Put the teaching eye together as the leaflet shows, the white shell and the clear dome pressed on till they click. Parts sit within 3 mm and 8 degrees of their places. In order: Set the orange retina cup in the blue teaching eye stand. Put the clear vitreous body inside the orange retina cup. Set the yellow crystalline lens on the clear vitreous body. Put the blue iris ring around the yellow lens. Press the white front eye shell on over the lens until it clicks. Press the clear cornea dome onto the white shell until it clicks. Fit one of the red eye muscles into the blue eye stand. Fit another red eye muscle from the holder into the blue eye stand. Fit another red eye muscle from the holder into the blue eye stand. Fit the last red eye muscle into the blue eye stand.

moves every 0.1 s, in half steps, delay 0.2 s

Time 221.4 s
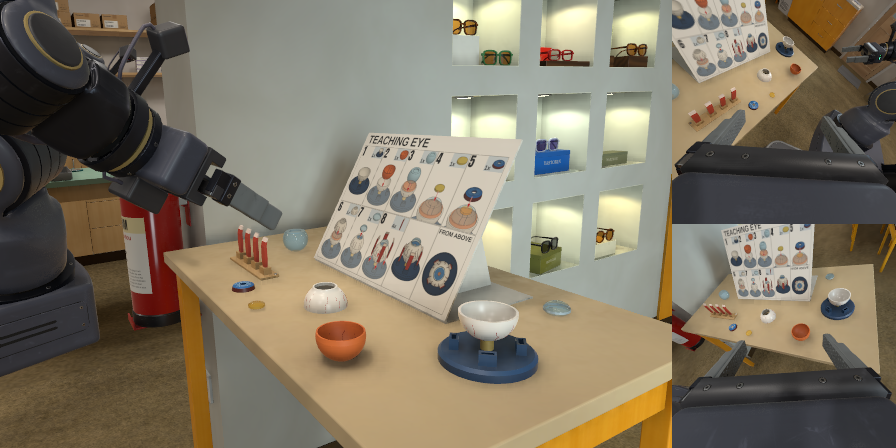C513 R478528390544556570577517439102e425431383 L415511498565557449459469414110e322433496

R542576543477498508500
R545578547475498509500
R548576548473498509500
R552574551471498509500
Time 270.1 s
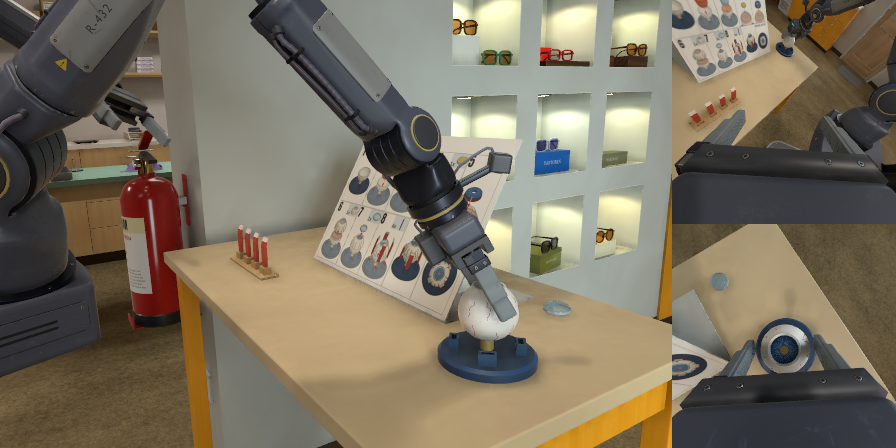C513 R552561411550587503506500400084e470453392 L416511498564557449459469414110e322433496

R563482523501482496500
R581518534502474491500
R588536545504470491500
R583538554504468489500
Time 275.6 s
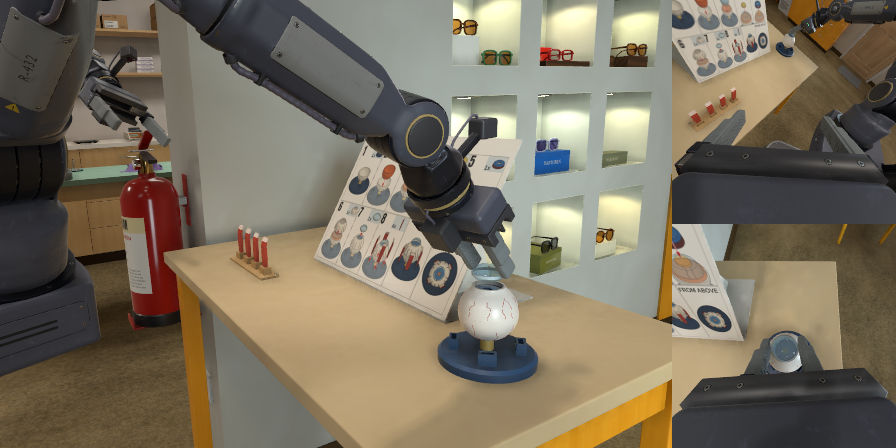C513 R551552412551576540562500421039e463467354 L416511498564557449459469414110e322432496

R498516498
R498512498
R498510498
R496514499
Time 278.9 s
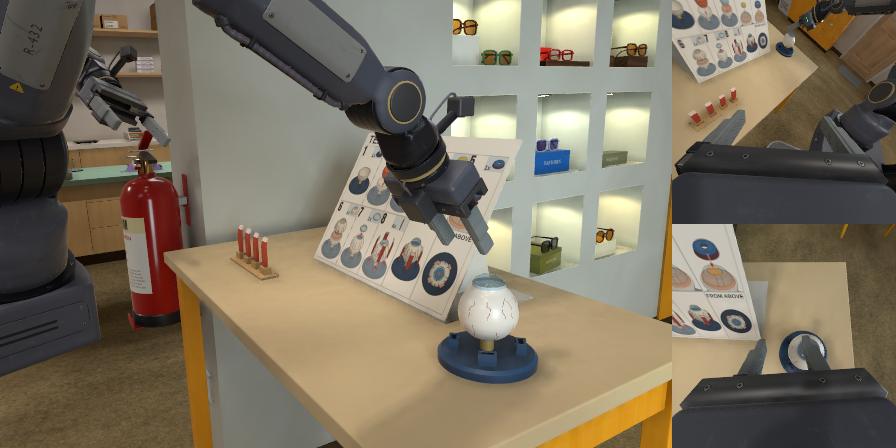C513 R542545425548580536560500420048e460453368 L416511498565557449459469414110e322432496

R442490582494502509500
R438492583494504511500
R436494583494504511500
R432498582494504509500
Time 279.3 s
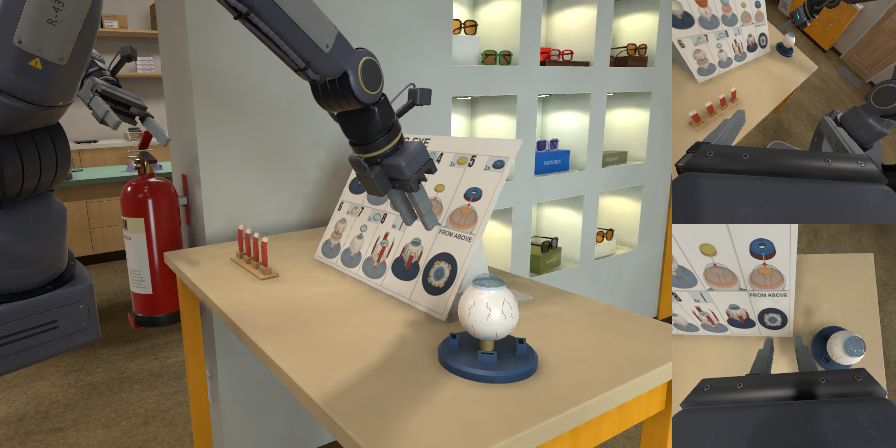C513 R530543443543585531558500419030e460447381 L416511498564557449459469414110e322432496

R431500578494504509500
R429504576494502509500
R426508573494502509500
R424510571496504509500
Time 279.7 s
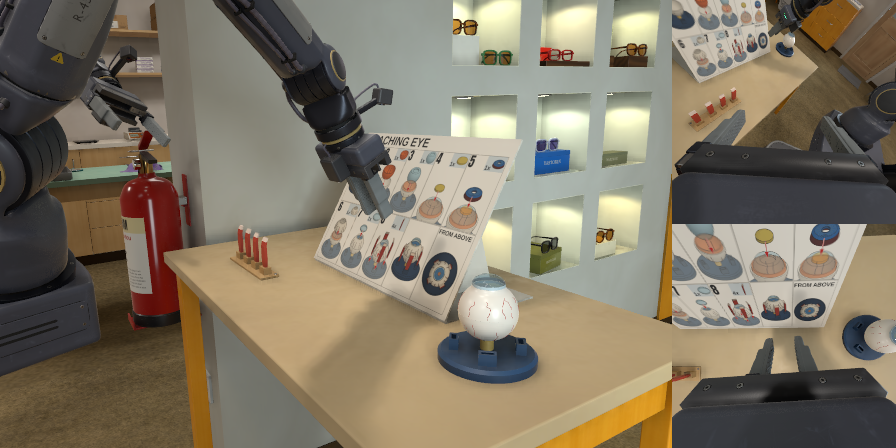C513 R515543460537589525556500417030e461445392 L415511498565557449459469414110e322432496

R423510567496504509500
R421514565496502509500
R418518564496502509500
R419520558493502507500
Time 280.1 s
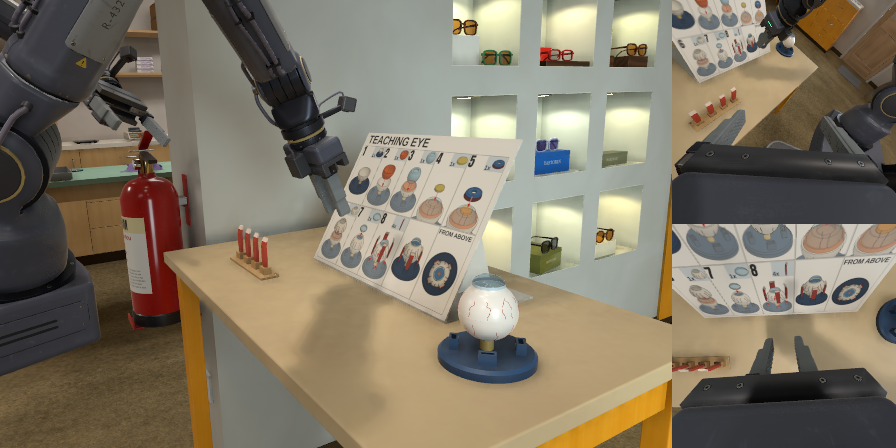C513 R499545476531593521554501416030e464447403 L415511498565557449459469414110e322432496

R417520558493502507500
R416522560496502509500
R417524558498504509500
R422526553497504507500
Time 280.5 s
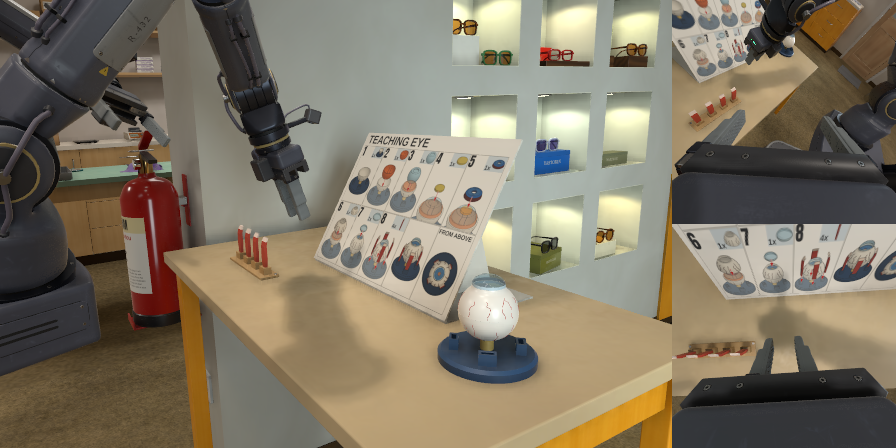C513 R481550489526595516552500415030e466451417 L415511498565557449459469414110e322432496

R435526545497502505500
R449526534497500505500
R469522520
R483516509500500502500
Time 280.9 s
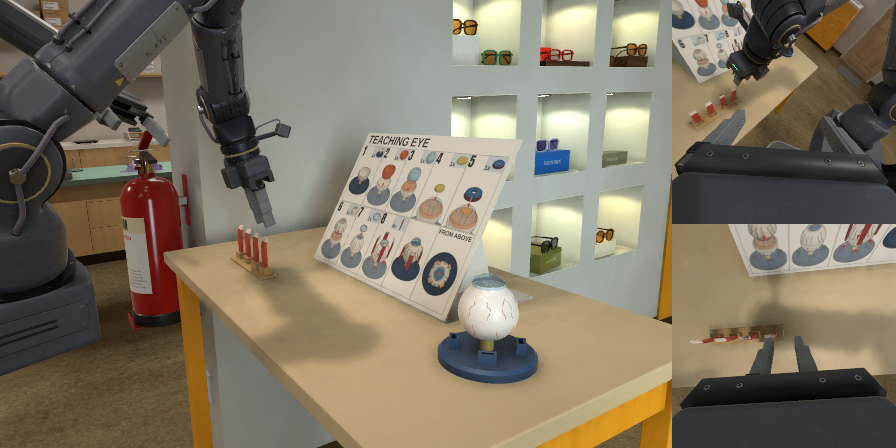C513 R466556500522597513550500414030e466455431 L415511498565557449459469414110e322432496

R492508503
R496502501
hold
hold
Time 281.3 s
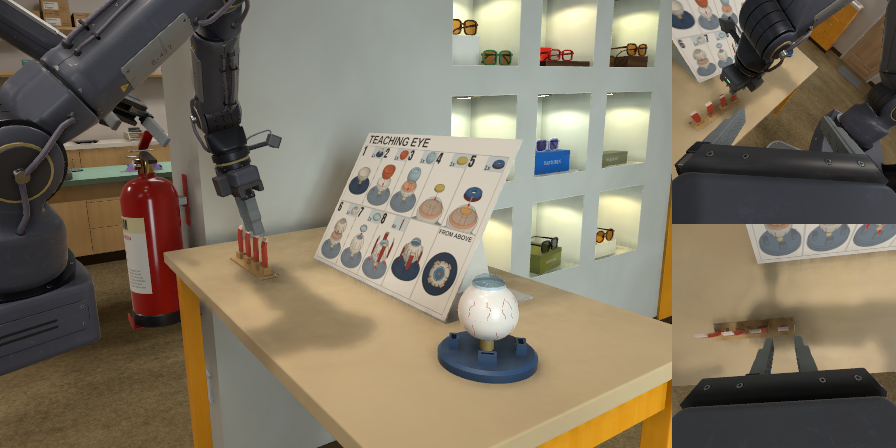C513 R463559502521597512550500414030e466457433 L415511498565557449459469414110e322432496

R500498498
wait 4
R502500498
hold
hold
hold
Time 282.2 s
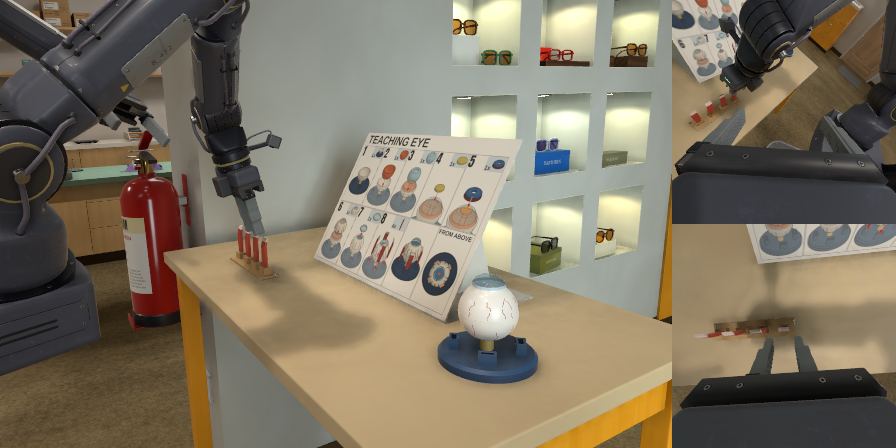C513 R463559502521597512550500414030e466457433 L415511498565557449459469414110e322432496

R502512500
R506526501
R509536502
R507538503
R504530501
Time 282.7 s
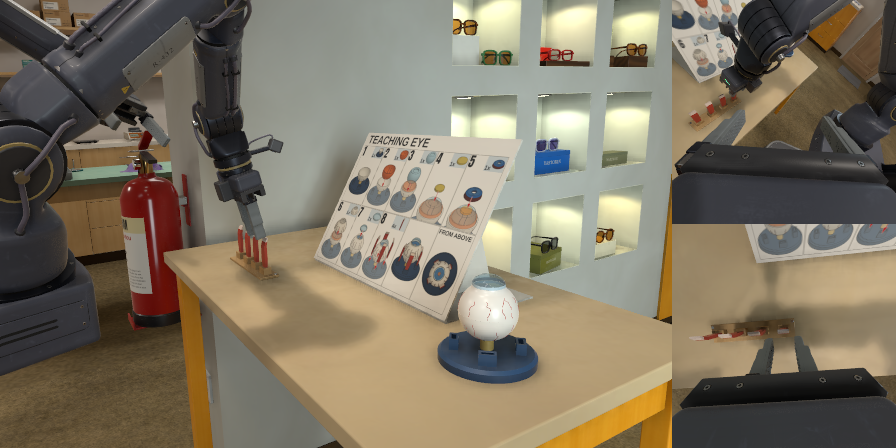C513 R464563503521597512550500414030e467460436 L415511498565557449459469414110e322432496

R502516500
R500508498
hold
hold
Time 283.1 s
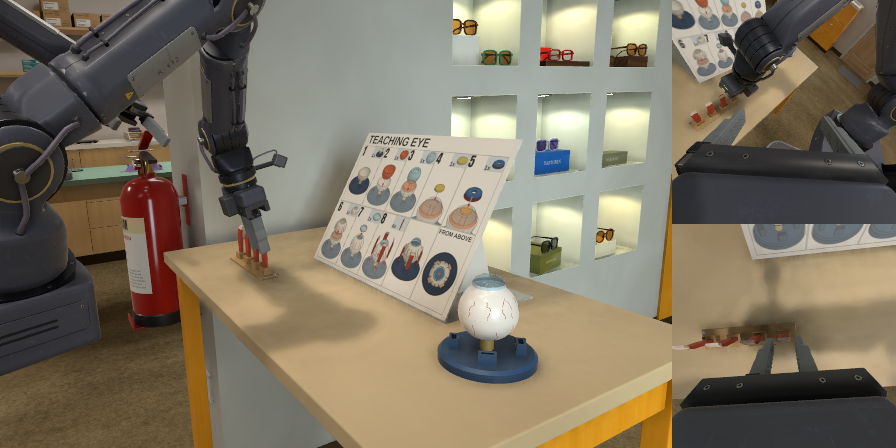C513 R465569503521597512550500414030e468462438 L415511498565557449459469414110e322432496

R498498498500500500480
hold
hold
hold
hold
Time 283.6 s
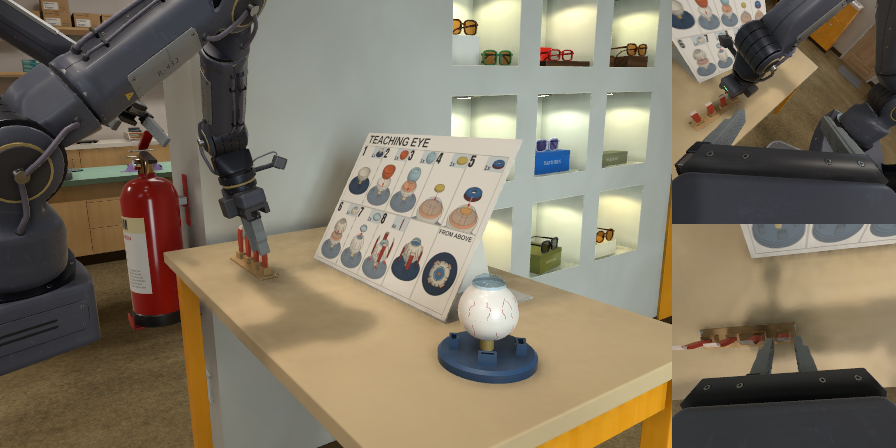C513 R465569503521597512550500414017e468462438 L415511498565557449459469414110e322432496

hold
hold
R500498498500500500504
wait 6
R500478498
R503456493500502500500
R523450469500508500500
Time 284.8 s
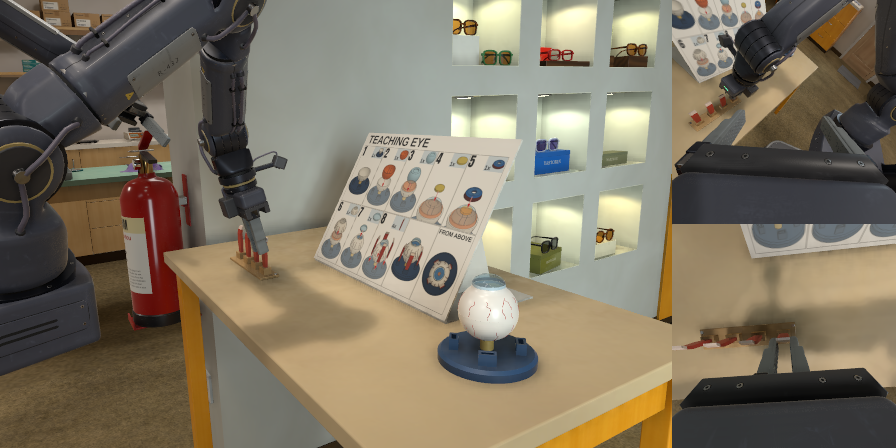C513 R465569503521597512550500414016e468461437 L415511498565557449459469414110e322432496

R544458443500514500500e506472436
R561476424500518500500e509478427
R568494416500520500500
R569504412500522500500
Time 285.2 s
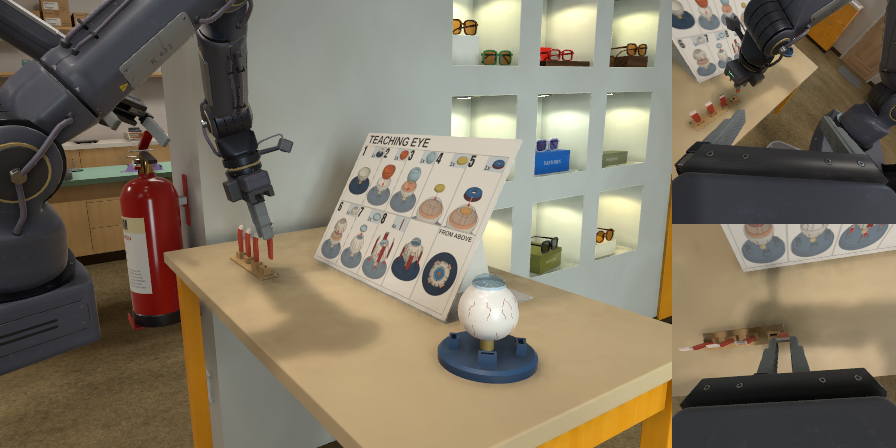C513 R471559495522597511544500410016e468455425 L415511498565557449459469414110e322433496

R569508410500522500500
R569508410498522498500
R567506412498522498500
R569504412500522500500
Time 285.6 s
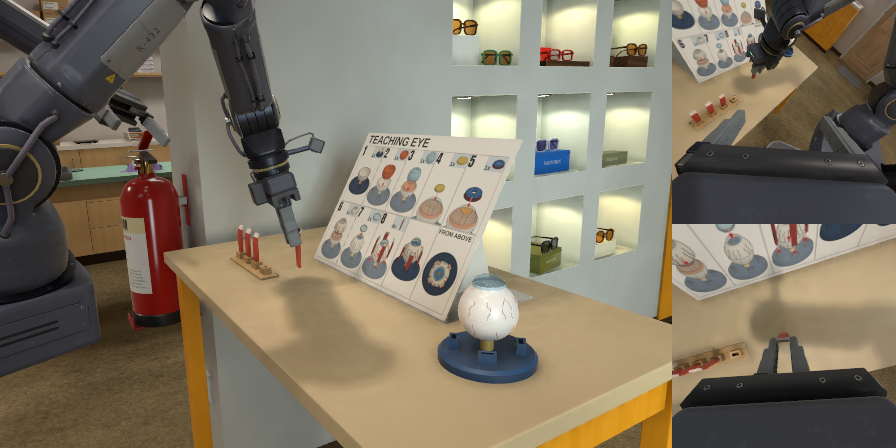C513 R487561476523597507529500404016e469452412 L415511498565557449459469414110e322433496

R569502410500522500500
R569496412500522500500
R569494412500522500500
R569490412500522498500
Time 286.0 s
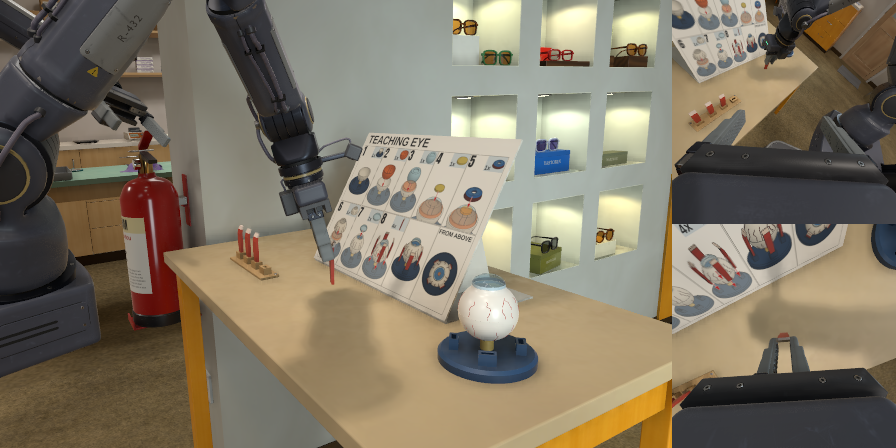C513 R502562457524597503513500401016e468451401 L415511498565557449459469414110e322433496

R567488412500522498500
R567486412500524498500
R566486415500522500500
R566488415500522500500
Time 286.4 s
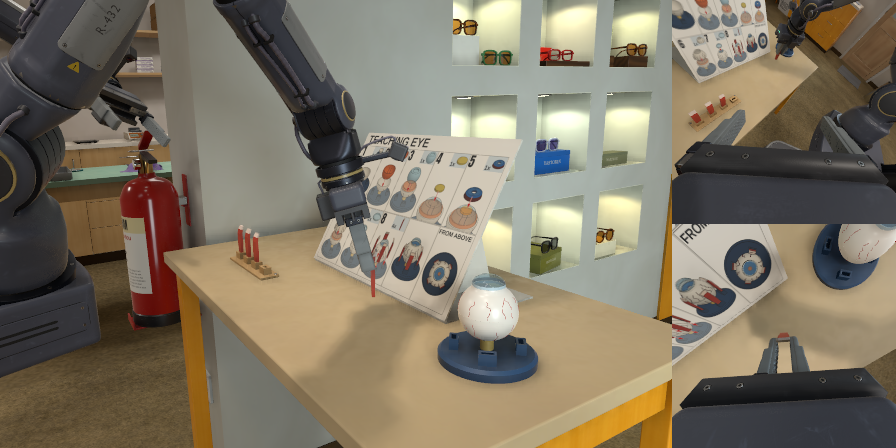C513 R518560438524597499496500400016e467450393 L415511498565557449459469414110e322433496

R564492417500522500500
R556500427498518498500
R542510443498514498500
R524516467
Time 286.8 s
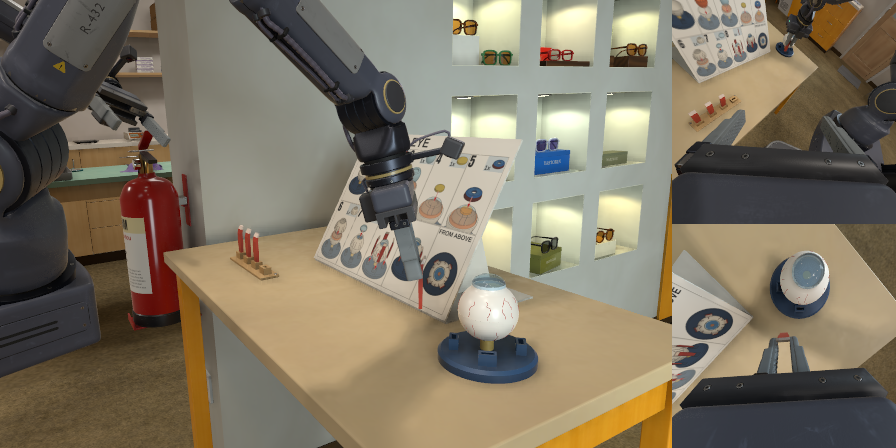C513 R532558420523597495479500402016e468453387 L416511498565557449459469414110e322433496

R508518488
R500510498
R498504498
hold
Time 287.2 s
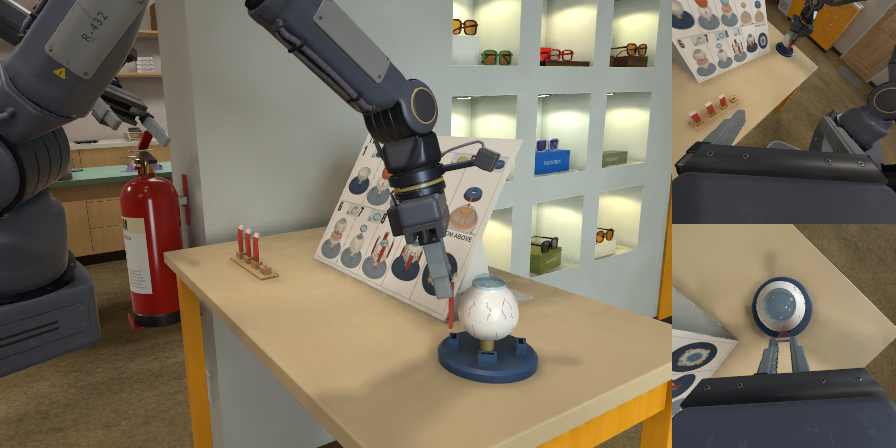C513 R537562414524597493475499403016e471456386 L416511498564557449459469414110e322433496

hold
hold
R496498501502500500500
R498498500
R502500500
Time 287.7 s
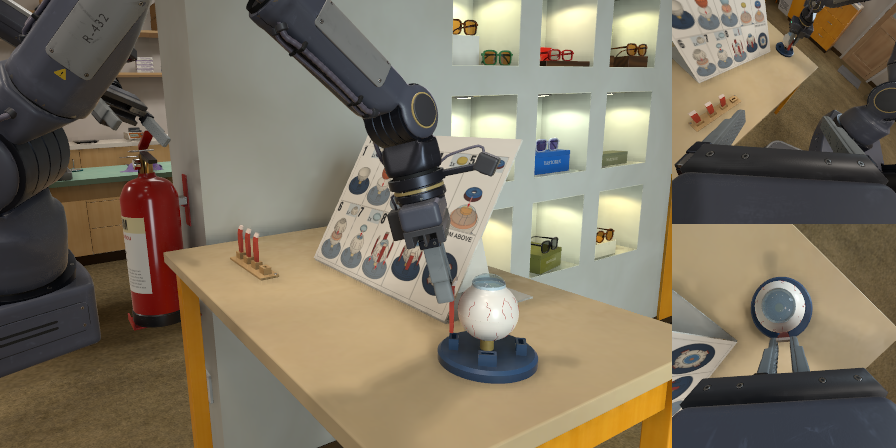C513 R537562414524597493475499403016e471456386 L416511498564557449459469414110e322433496

R504504499
R504506499
R502506498
R500508498
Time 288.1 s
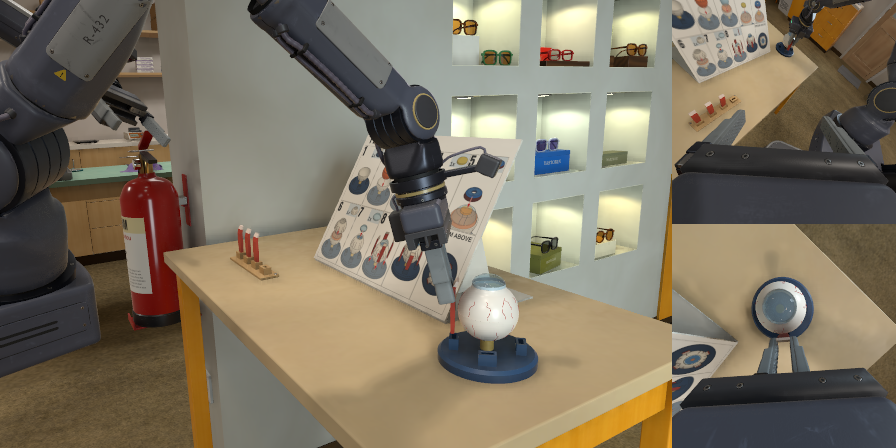C513 R538563414524597494475500403016e472457386 L416511498564557449459469414110e322433496

R498508500
R498508500
R498508500
R498508500e507510495
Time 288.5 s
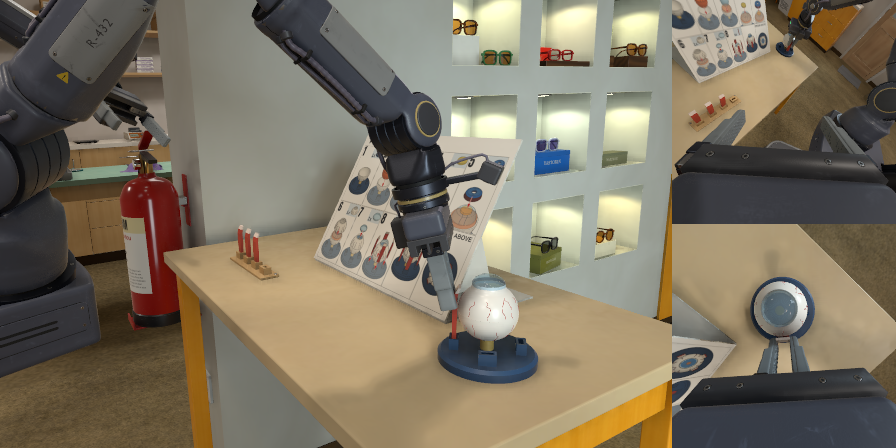C513 R538565414524597494475500403016e473458387 L416511498564557449459469414110e322433496

R498506500500500500512
hold
hold
R498498498
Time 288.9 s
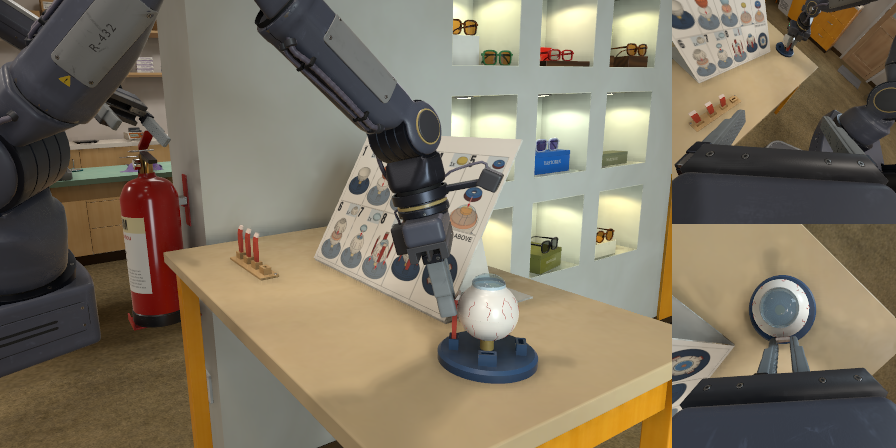C513 R538567414523597494475500403016e474459386 L416511498564557449459469414110e322433496

hold
R498498500
hold
R498498500
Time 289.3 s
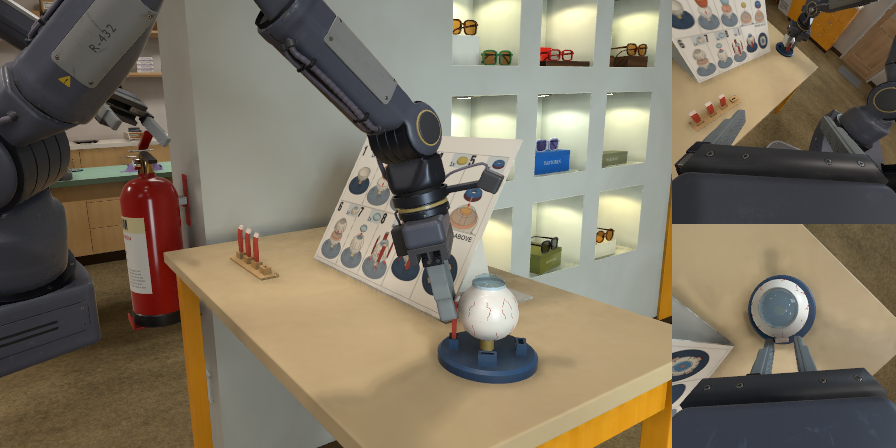C513 R538567414524597494475500403028e474459386 L416511498564557449459469414110e322433496

hold
hold
hold
hold
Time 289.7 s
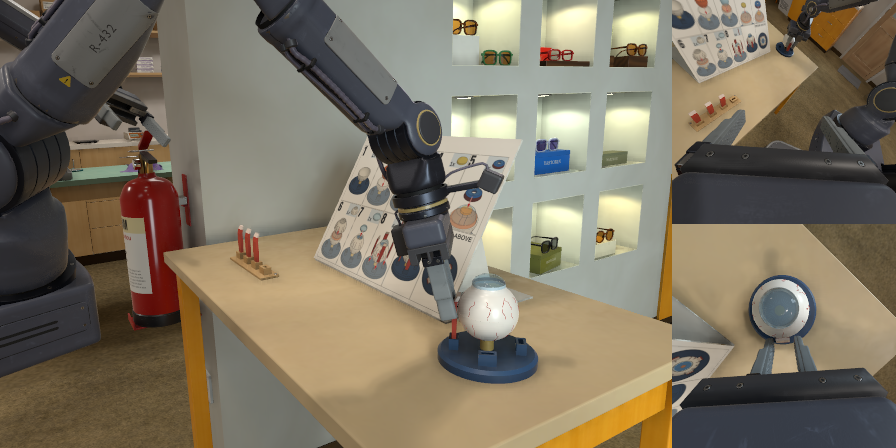C513 R538567414524597494475500403028e474459386 L416511498564557449459469414110e322433496

hold
R496498501
hold
hold
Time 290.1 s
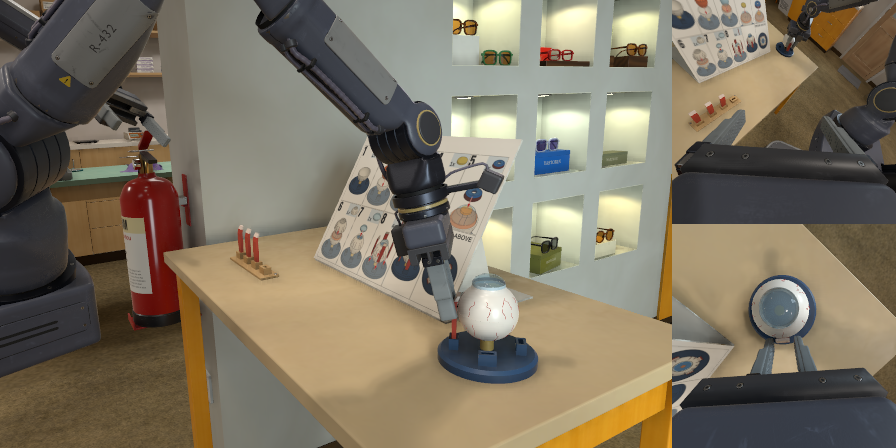C513 R538567414523597494475500403028e474459386 L416511498564557449459469414110e322433496

hold
R498478498
R496456503
R488444521500496502500
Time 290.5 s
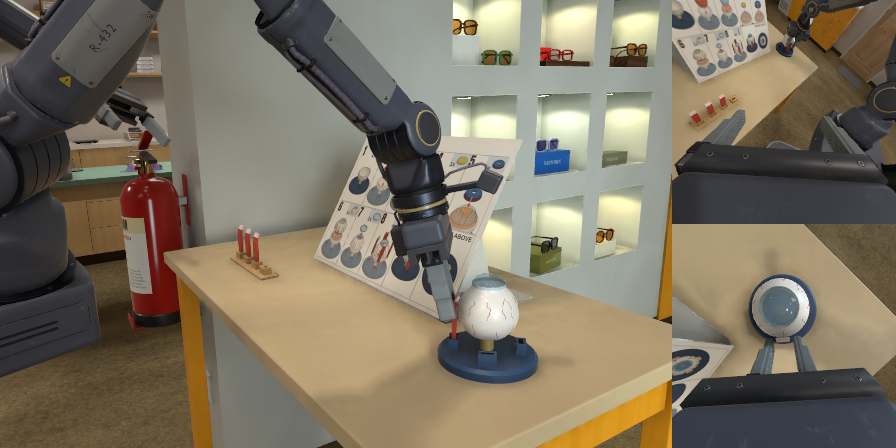C513 R538566414523597494475500403028e473458386 L416511498564557449459469414110e322433496

R475448541501492504503
R463466566499486504500
R454488584499482504500
R448504593499480506500
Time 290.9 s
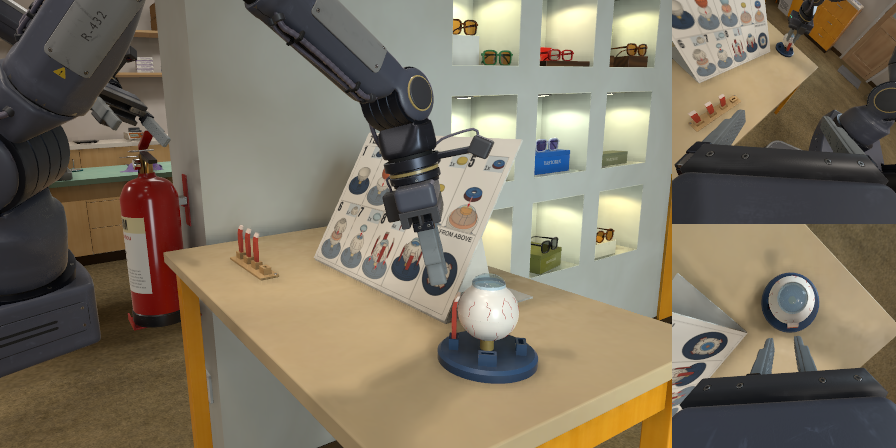C513 R533556422522597495481499402028e469453387 L415511498564557449459469414110e322433496

R448508593499480506500
R446510593499480506500
R448510591499482506500
R445508587499482506500
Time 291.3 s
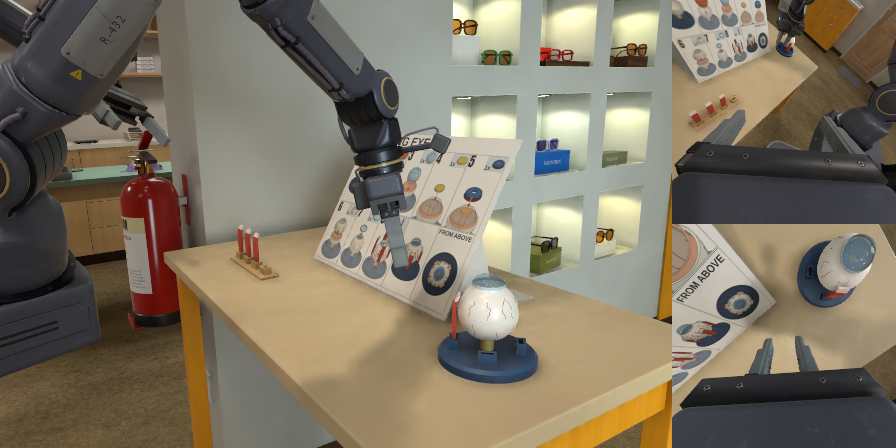C513 R523557443518598497496498400031e471454395 L416511498564557449459469414110e322433496

R443506588501480506500
R441504586501480506500
R438504583499482506500
R436500581499482506500
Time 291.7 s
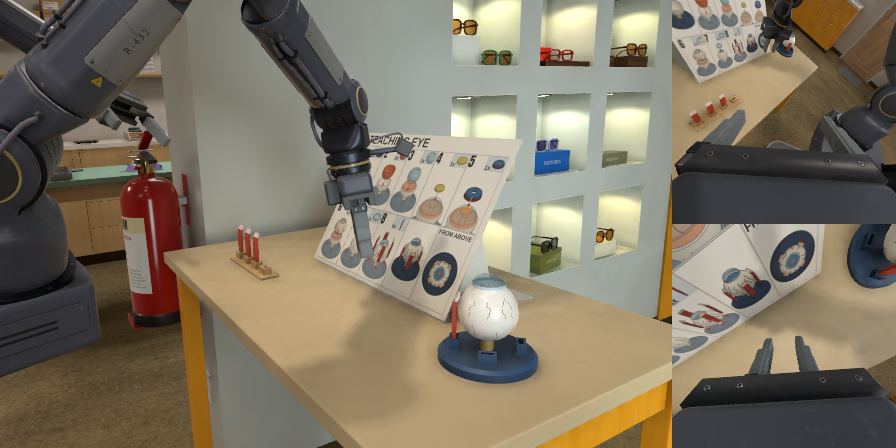C513 R510559462514599499510498401031e474457404 L416511498564557449459469414110e322433496

R431498580499482506500
R429496576499482506500
R428494572501482506500
R424490571501482506500
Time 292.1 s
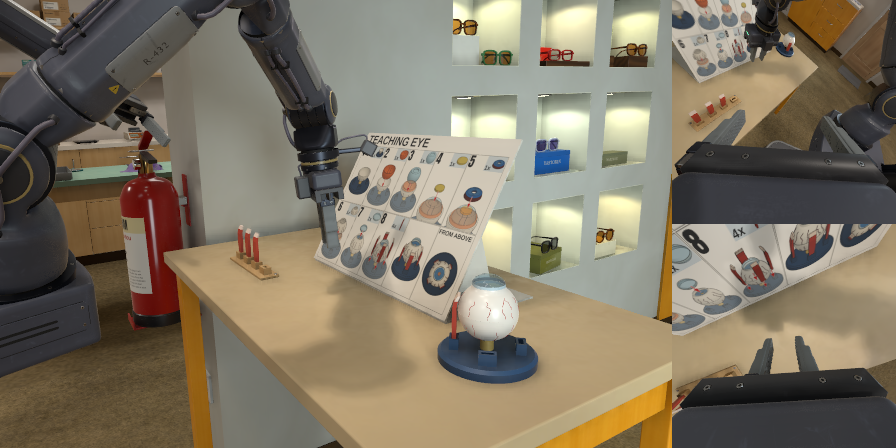C513 R496559480509600500524497403031e475459415 L415511498565557449459469414110e322433496

R422490571499484506500
R421490569499484506500
R421490567499484506500
R421492565501484506500
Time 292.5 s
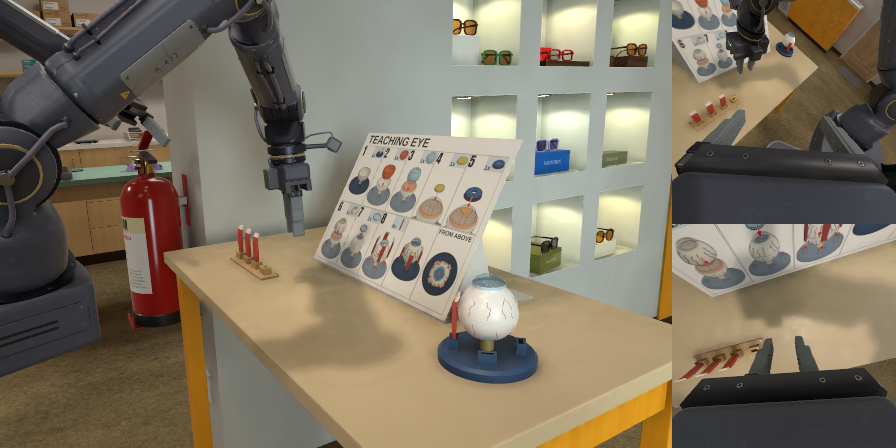C513 R479558495504600500536498407031e473462427 L415511498565557449459469414110e322433496

R424496565501484504500
R437502554501486504500
R449506542501490504500
R468510526500494502500
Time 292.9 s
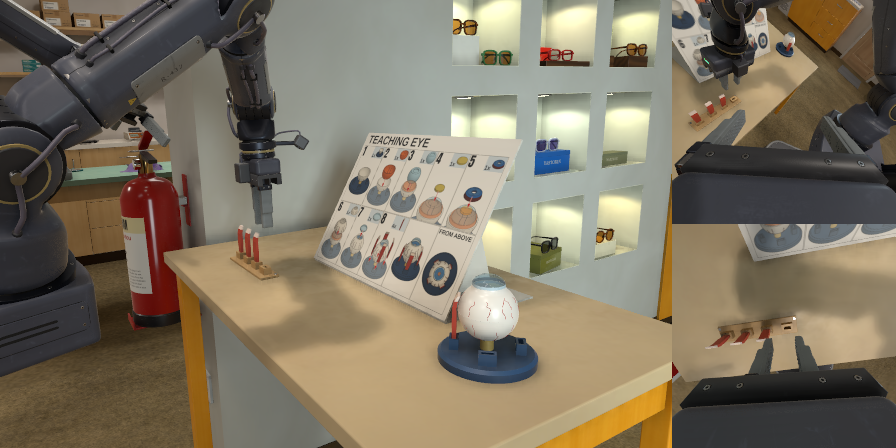C513 R463557509501600500547500412031e470465439 L415511498565557449459469414110e322433496

R482514513
R494508503500498500500
hold
hold
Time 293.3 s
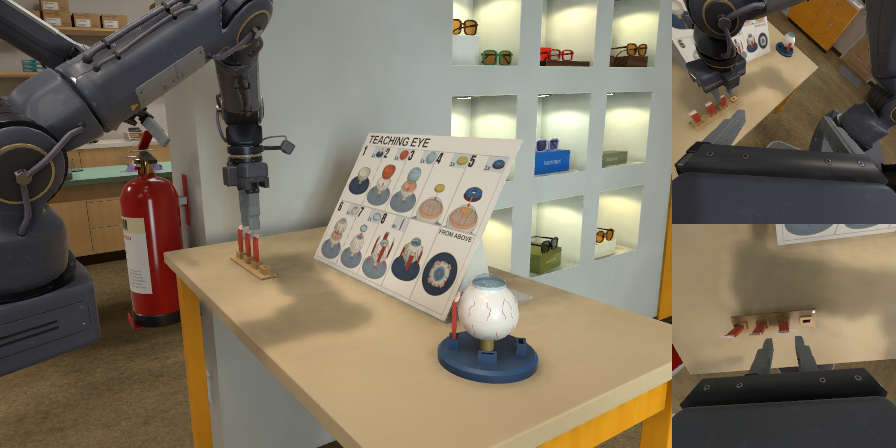C513 R459560513500600500550500413031e469467443 L415511498565557449459469414110e322433496

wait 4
R502500498
hold
hold
hold
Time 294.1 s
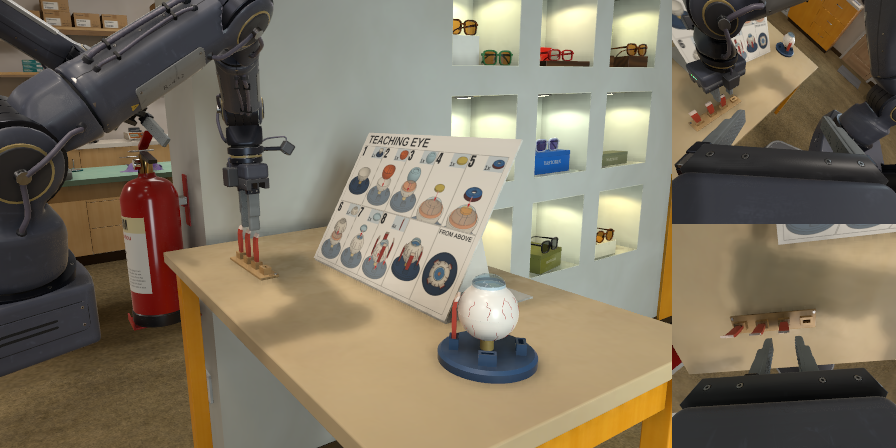C513 R459560513500600500550500413031e469467443 L415511498565557449459469414110e322433496

R498512498
R498526498
R500534498
R500534498
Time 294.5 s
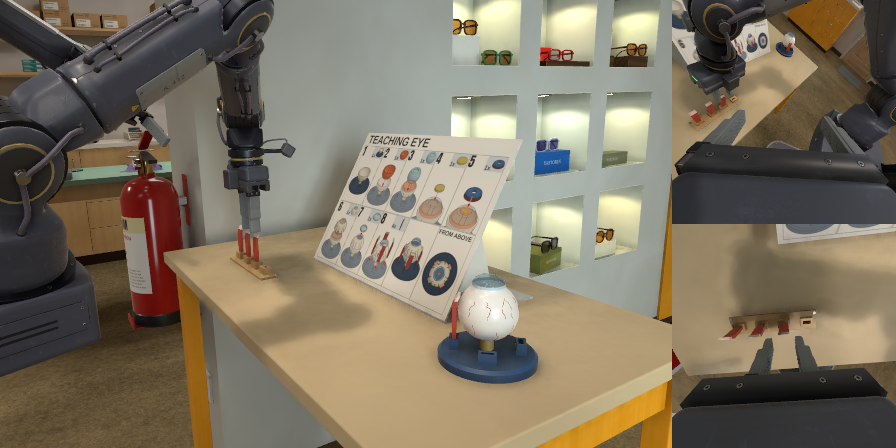C513 R459563513500600500550500413031e469469444 L415511498565557449459469414110e322433496

R499526496
R500516498
hold
hold
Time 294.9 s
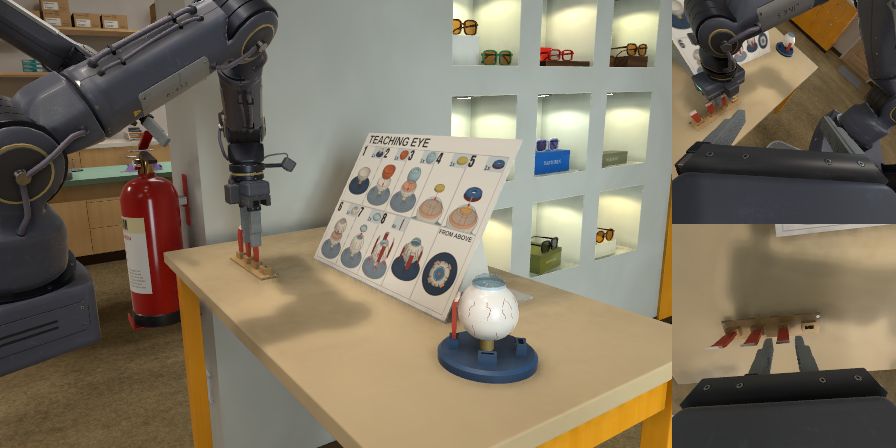C513 R459569513500600500550500413031e470472446 L415511498565557449459469414110e322433496

R500498498500502500479
hold
hold
hold
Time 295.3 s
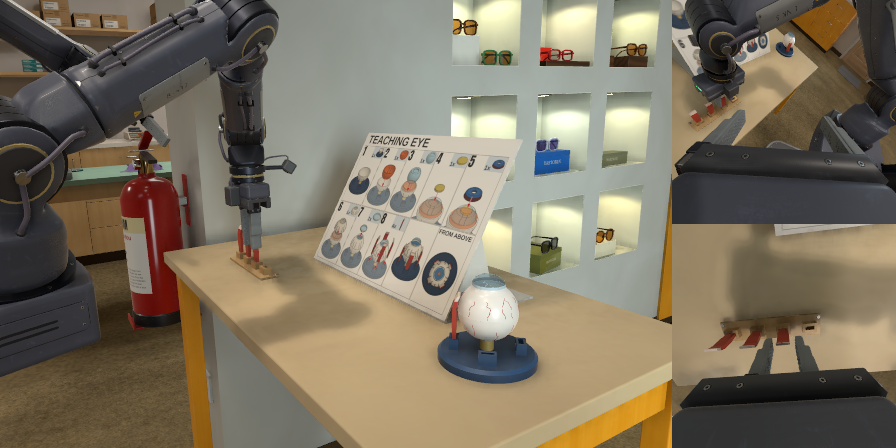C513 R459569513500600500549500413023e470472446 L415511498565557449459469414110e322433496

hold
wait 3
R498478498
R501456496502498500500
R512440477502494500500
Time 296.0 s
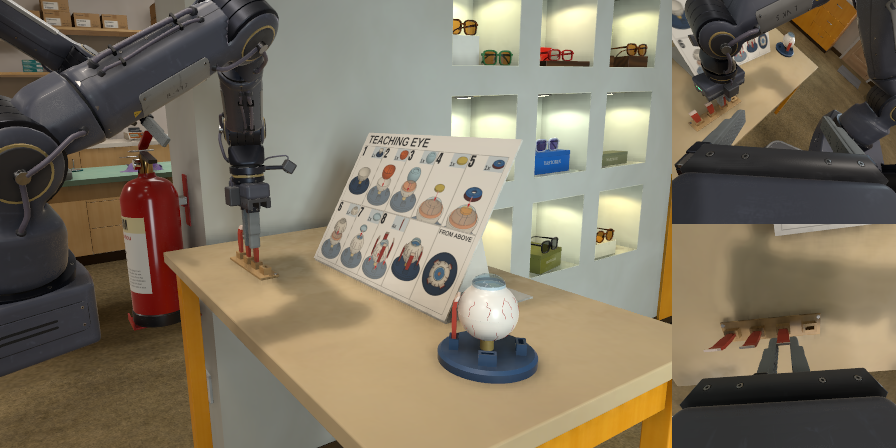C513 R459569513500600500549500413016e470471445 L415511498565557449459469414110e322433496

R528436452500490500500
R542448429498484500500
R551464413498480502500
R554480409500478502500e520480411
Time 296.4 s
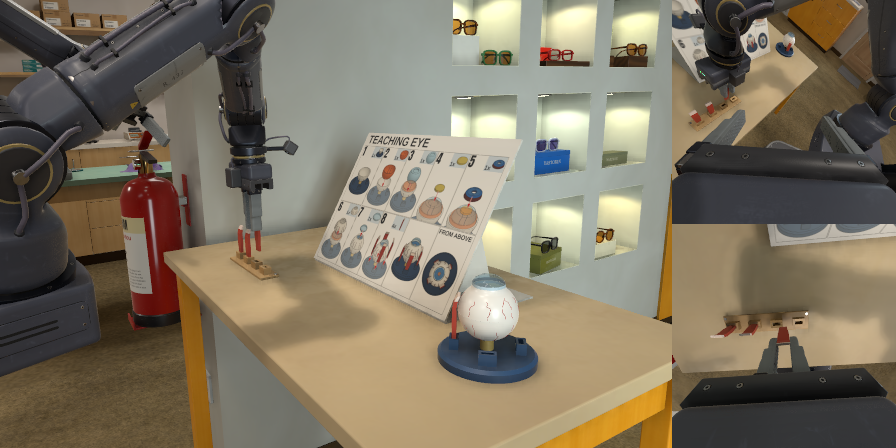C513 R463556506500600501554500416016e471463433 L415511498565557449459469414110e322433496

R556488408500478500500
R556492408500480500500
R554494409500480500500
R554496409498480500500
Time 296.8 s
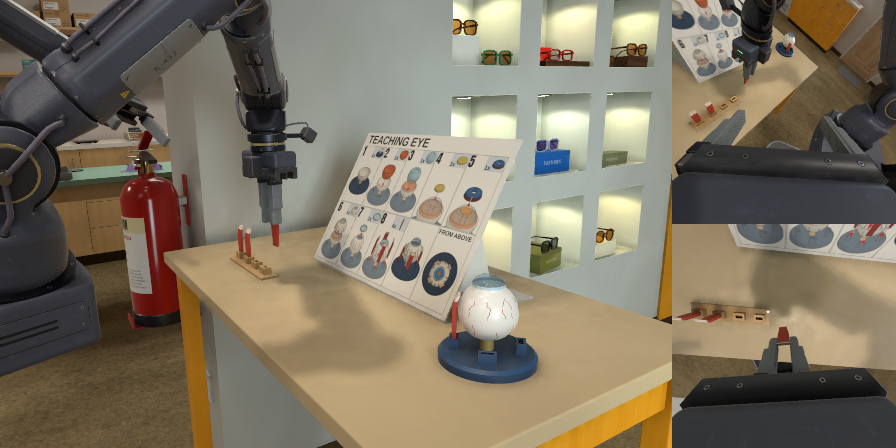C513 R476552486499600500568501426016e474458414 L415511498565557449459469414110e322433496

R556494408498480500500
R557492410500480500500
R557490410500482500500
R559488410500482500500
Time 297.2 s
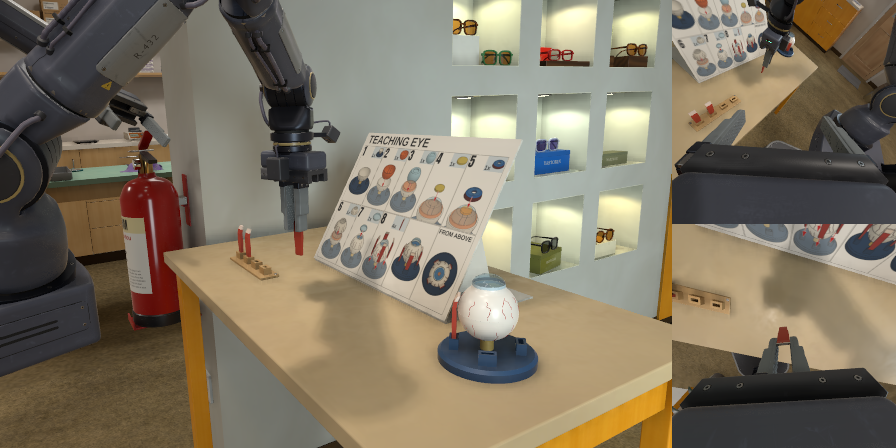C513 R488551466499600500578501437016e472455398 L415511498565557449459469414110e322433496

R559486412500482498500
R561486410500482498500
R561484411500484500500
R561480413498486500500
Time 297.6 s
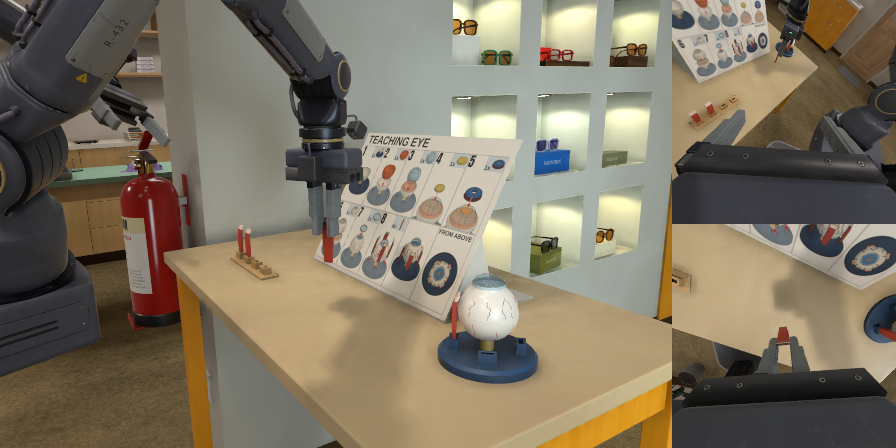C513 R501549447500600500586500448016e467452386 L415511498565557449459469414110e322433496

R561480413498486500500
R560478416500486500500
R562478415500486498500e498512468
R564482415500488498500
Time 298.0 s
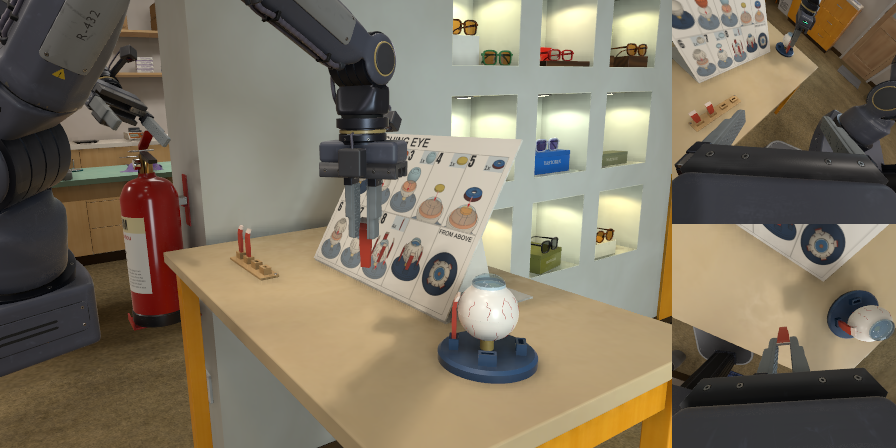C513 R515545428499600500591501458016e465452378 L416511498565557449459469414110e322433496

R564488419500488500500
R567500421500488500500
R565516425498488498500
R561542436498490498500
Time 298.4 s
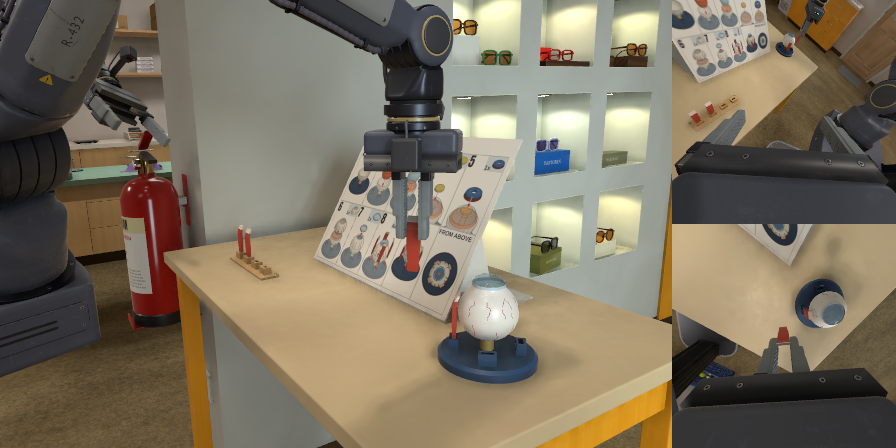C513 R530542410499600500594501467016e467458372 L416511498565557449459469414110e322433496

R555560455500492500500
R540568476500494500500
R524564496
R509546504
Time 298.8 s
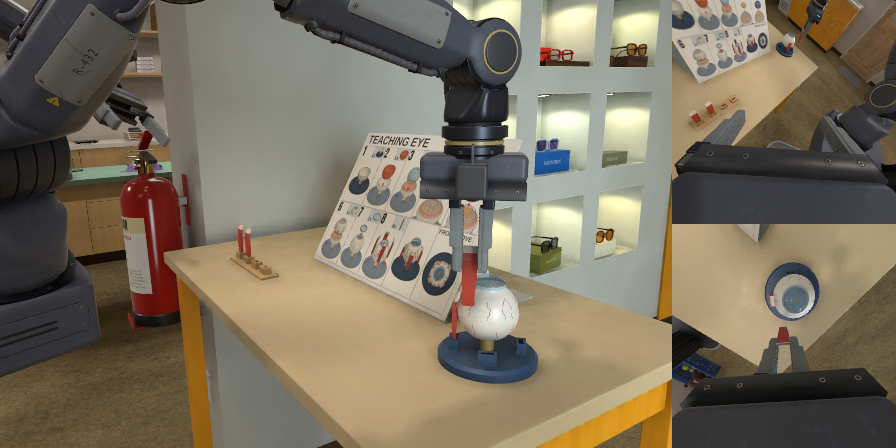C513 R543552397498600500596501474016e476470370 L416511498565557449459469414110e322433496

R503528506500500498500
R498512502
hold
hold
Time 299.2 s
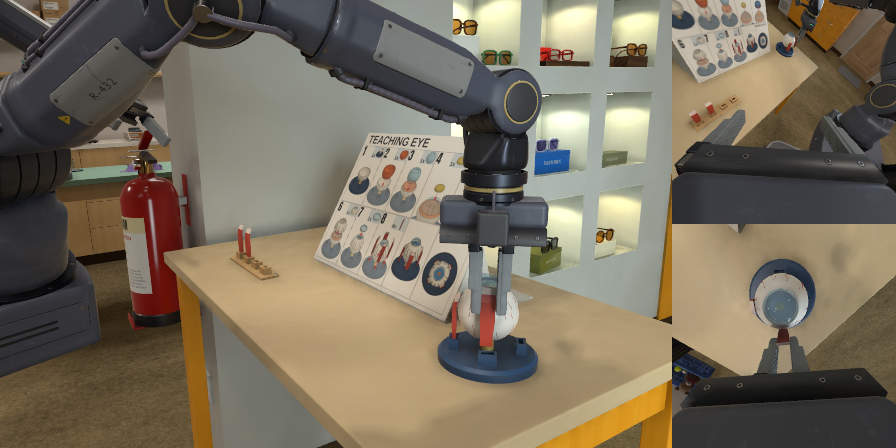C513 R546562398499600499597501474016e478475371 L416511498564557449459469414110e322433496

R498496500
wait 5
R496496501
hold
hold
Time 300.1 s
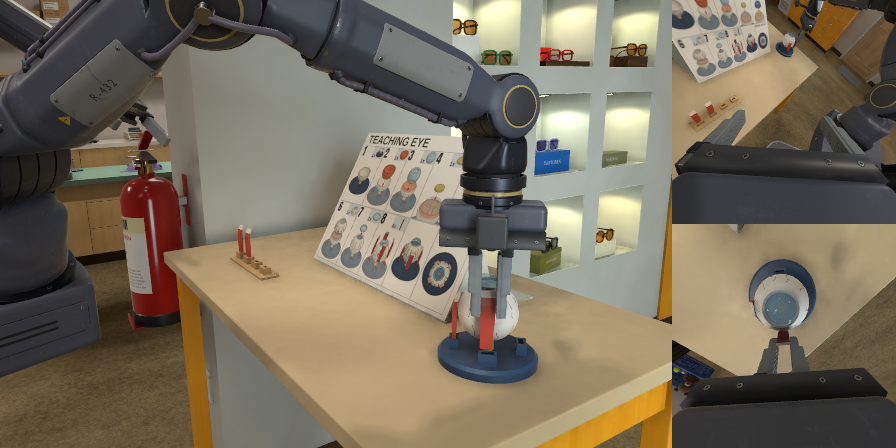C513 R546562398499600499597501474016e478474371 L416511498564557449459469414110e322433496

hold
R498500502
R499502504
R501504506
R501506506
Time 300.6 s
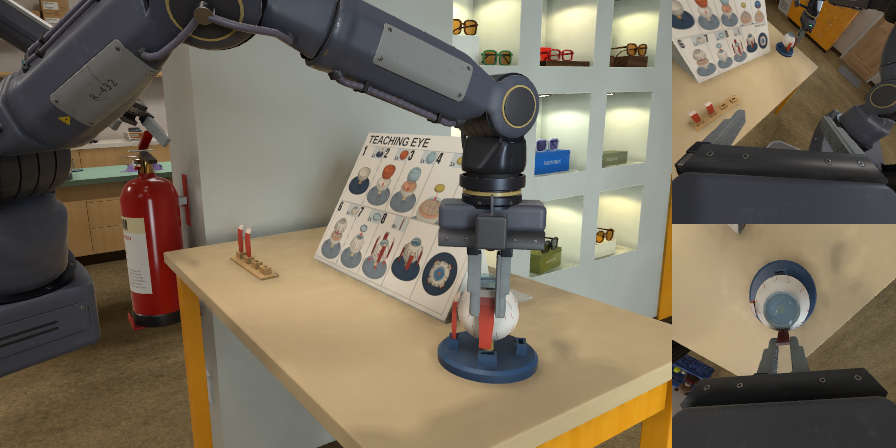C513 R546562399499600499597501474016e479475371 L416511498564557449459469414110e322433496

R499508504
R496510501
R496510501
R498498500
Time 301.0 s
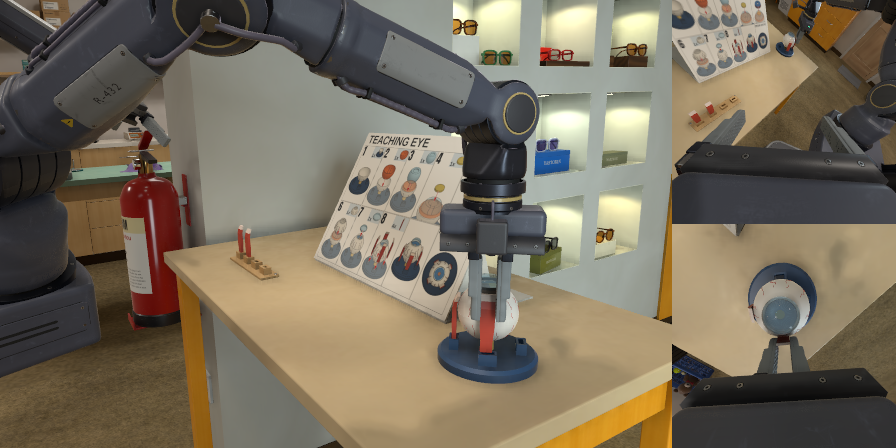C513 R546564400499600499597500474016e479476372 L416511498564557449459469414110e322433496

hold
hold
hold
hold
